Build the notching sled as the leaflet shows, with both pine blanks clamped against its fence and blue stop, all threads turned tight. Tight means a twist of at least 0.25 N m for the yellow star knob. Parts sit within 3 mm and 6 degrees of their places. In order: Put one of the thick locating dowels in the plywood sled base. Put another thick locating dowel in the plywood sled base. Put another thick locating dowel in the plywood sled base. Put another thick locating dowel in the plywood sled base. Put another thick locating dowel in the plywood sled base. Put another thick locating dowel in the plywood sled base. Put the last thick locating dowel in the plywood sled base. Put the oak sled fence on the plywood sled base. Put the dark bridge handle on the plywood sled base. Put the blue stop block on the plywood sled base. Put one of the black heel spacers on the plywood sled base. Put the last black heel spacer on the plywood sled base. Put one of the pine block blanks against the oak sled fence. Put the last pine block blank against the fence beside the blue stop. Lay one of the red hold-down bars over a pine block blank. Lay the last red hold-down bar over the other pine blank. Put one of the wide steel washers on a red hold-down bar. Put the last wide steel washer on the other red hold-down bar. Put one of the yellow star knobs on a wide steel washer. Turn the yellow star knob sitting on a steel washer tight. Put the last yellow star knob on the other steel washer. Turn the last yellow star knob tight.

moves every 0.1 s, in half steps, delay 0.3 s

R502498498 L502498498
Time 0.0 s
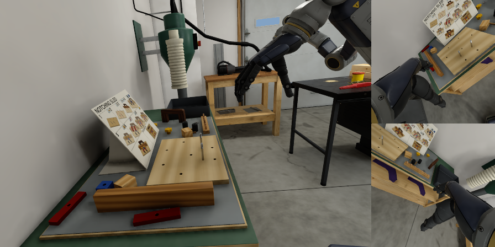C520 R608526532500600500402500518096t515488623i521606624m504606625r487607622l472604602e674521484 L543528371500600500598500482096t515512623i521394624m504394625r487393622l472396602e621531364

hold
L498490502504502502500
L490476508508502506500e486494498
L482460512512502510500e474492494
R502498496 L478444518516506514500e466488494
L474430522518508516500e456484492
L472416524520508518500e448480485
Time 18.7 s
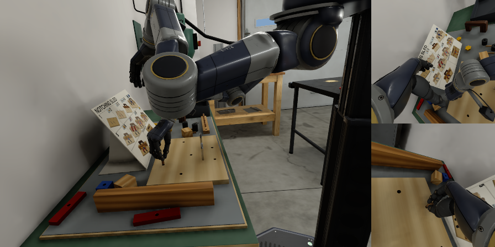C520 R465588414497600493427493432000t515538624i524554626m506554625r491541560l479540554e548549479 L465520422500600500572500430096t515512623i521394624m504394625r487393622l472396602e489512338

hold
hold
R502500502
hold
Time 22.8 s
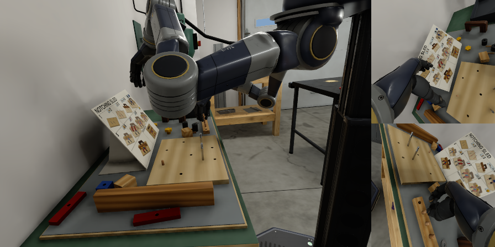C520 R514583500495600496427494432021t515529625i523565625m507565625r490540566l479539560e600563501 L465520422500600500572500430096t515512623i521394624m504394625r487393622l472396602e489512339

hold
hold
hold
hold
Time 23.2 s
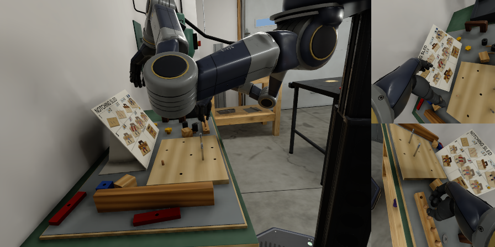C520 R515584502496600496427494432021t515529625i523565625m507565625r490540566l479539560e600563501 L465520422500600500572500430096t515512623i521394624m504394625r487393622l472396602e489512339

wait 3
R502502500
R502508498
R502520498
R502526498t500503500i500497500m500497500
R502522498t501505499i500499500m499498499
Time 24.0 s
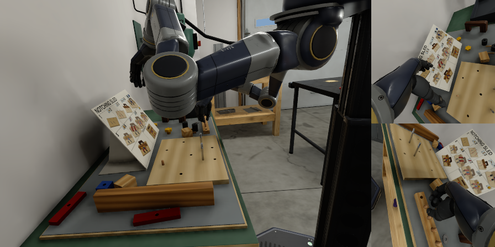C520 R515585502496600496427494432021t515529625i523565625m507565625r490540566l479539560e600563501 L465520422500600500572500430096t515512623i521394624m504394625r487393622l472396602e489512339

R502516498t500504500i500498500m500497500
R502508498t500505500i500496500m500495500
hold
Rt500504500i500496500m500495500
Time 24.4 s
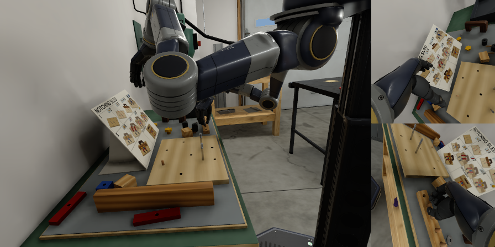C520 R515590502496600496427494432016t515532624i523563625m506563625r490540566l479539560e601565499 L465520422500600500572500430096t515512623i521394624m504394625r487393622l472396602e489512339

Rt500505500i500496500m500495500
Rt500505500i500496500m500495500
Rt500505500i500495500m500495500
Rt500503499i500499500m500499500
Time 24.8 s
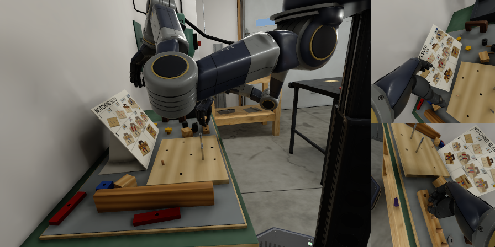C520 R515591502496600496427494432007t515536624i523559625m507557625r490540566l479539560e601565498 L465520422500600500572500430096t515512623i521394624m504394625r487393622l472396602e489512339

Rt501506498i500498499m499499499r500500498l500500498
Rr500500497l501500497
Rt501508498i499495499m500496499
R502492500m500496499r500500497l501501498
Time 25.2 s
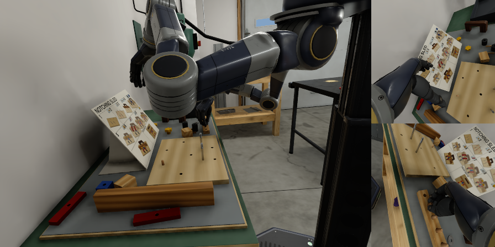C520 R515591502496600496427494432003t515538625i524557626m507554626r490540566l479539560e601565498 L465520422500600500572500430096t515512623i521394624m504394625r487393622l472396602e489512339

R502482498t501505498m500497499l500501498
R502466498i499495498m500499499r500501498e498488518
R500456496e494484524
R490454486t501506499e486484522
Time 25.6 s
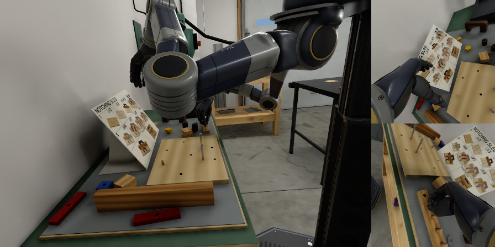C520 R515590502496600496427494432000t515540625i524557626m506552625r490540562l479539556e601565498 L465520422500600500572500430096t515512623i521394624m504394625r487393622l472396602e489512339

R476456468
R457466448
R441480427
R429492411
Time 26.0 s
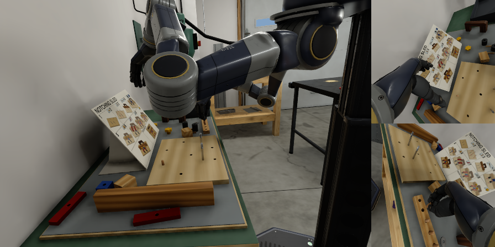C520 R513580500496600496427494432000t515539625i524557626m506552625r491541561l479540555e600562502 L465520422500600500572500430096t515512623i521394624m504394625r487393622l472396602e489512339

R421498403
R419498401e426480497
R419500399t501506498i499495498m500499500e422476493
R419500399e418474483
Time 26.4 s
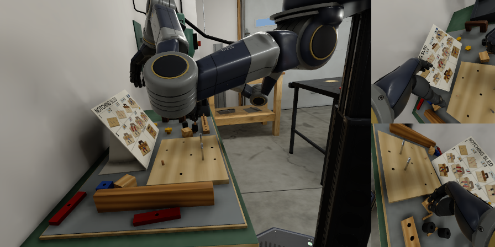C520 R499577483496600496427495432000t515540625i524557626m506552625r491541561l479540555e589559504 L465520422500600500572500430096t515512623i521394624m504394625r487393622l472396602e489512339

R421500403l500500499e418472473
R427506409r499501499e424472467
R435518419
R451528442
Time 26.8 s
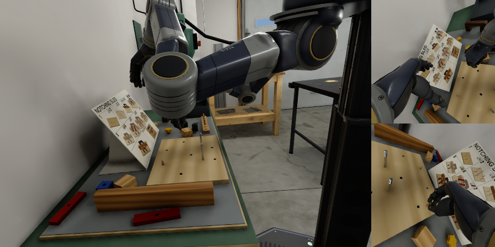C520 R480577461497600496427495432000t515540625i524557626m506552625r491541561l479540555e571554502 L465520422500600500572500430096t515512623i521394624m504394625r487393622l472396602e489512339

R470530464
R486526484
R498520498
R502512502
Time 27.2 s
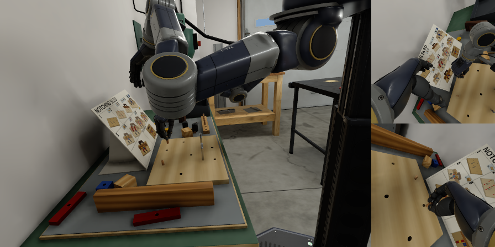C520 R467581445497600496427495432000t515540625i524557626m506552625r490542560l478540554e557549494 L464520422500600500572500430096t515512623i521394624m504394625r487393622l472396602e489511338

hold
hold
hold
hold
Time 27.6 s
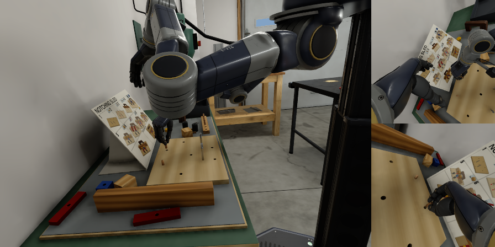C520 R465585443496600496427494432000t515540625i524557626m506552625r490542560l478540554e556550492 L465520422500600500572500430096t515512623i521394624m504394625r487393622l472396602e489512338

R504498500
hold
Rt502506498r500500501l501500501
hold
R504502502500500502500
R506510504498500506500
R508514504498500508500
R506512504498500504500
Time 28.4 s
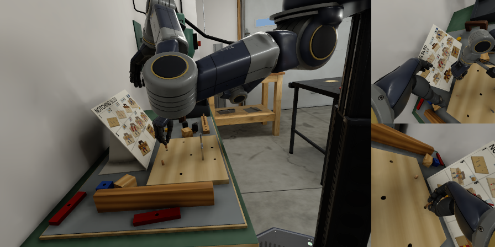C520 R466585443496600496427494432000t515540625i524557626m506552625r490542561l479540555e556550492 L465520422500600500572500430096t515512623i521394624m504394625r487393622l472396602e489512338

R504508502
R502506500
R502506500
hold
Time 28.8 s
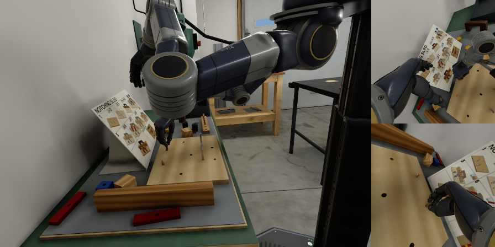C520 R466588444492600495427491432000t515540625i524557626m506552625r490542561l479540555e559553492 L465520422500600500572500430096t515512623i521394624m504394625r487393622l472396602e489512338

hold
hold
hold
R504506500
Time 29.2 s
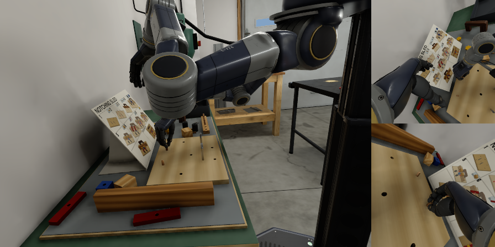C520 R466589444492600494427490432000t515540625i524557626m506552625r490542561l479540555e560553492 L465520422500600500572500430096t515512623i521394624m504394625r487393622l472396602e489512338

R504514500t502504499i499496499
R502510500t501501500i500499500m500499500
Rt500499500i500501500m500501500
Rt500498500i500502500m500503500
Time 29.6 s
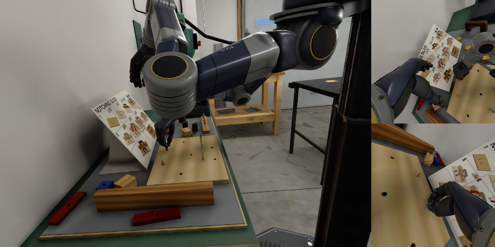C520 R466590444492600495427490432000t515540625i524557626m506552625r490542561l479540555e560553491 L465520422500600500572500430096t515512623i521394624m504394625r487393622l472396602e489512338

R504500500t500496500i500503500m500504500
Rt500495500i500504500m500505500
Rt500492500i500508499m500511500r500500502l500500502
Ri499506499m500512500r500499503
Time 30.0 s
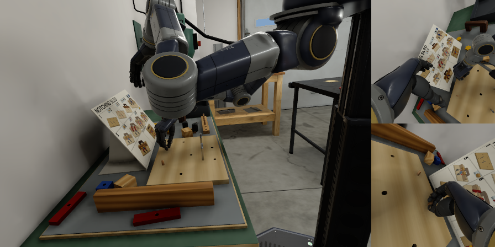C520 R466591444492600495427491432003t515538625i525559626m506554625r490542561l479540555e560554491 L465520422500600500572500430096t515512623i521394624m504394625r487393622l472396602e489512338

Ri499501500m500507501r500498503
Rm500501500r500499503l500500502
Rm500498500
R502492500
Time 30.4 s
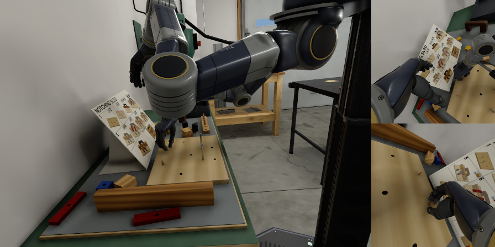C520 R466591444492600495427491432018t515531625i525566625m506564625r490541563l479540557e560554491 L465520422500600500572500430096t515512623i521394624m504394625r487393622l472396602e489512338

R502482502r500500501l500499501
R506472506
R512464512t500499500i500501500m500501500
R524462528
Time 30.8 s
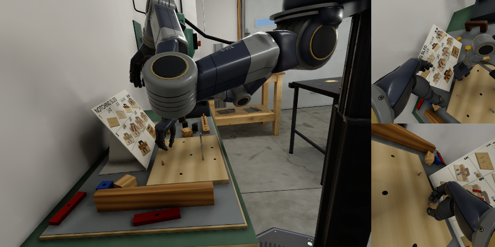C520 R466591444492600495427491432019t515530625i524564626m506564625r490540565l478540558e560554491 L465520422500600500572500430096t515512623i521394624m504394625r487393622l472396602e489512338

R538468548e528500530
R553480571e546508534
R565490587500500498500e560518531
R573496595e568520525
